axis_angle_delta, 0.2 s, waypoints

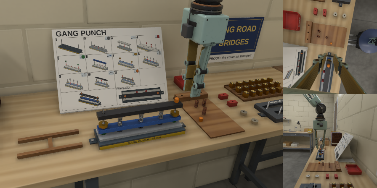R 795 200 151, 0 0 -100, -100 -1 0, 32. Camera 141 645 533, 81 -33 -48, -35 -94 6

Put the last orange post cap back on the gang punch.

position: 0.0 -4.2 -3.3; rotation: -0.82 0.54 -0.20 0.3
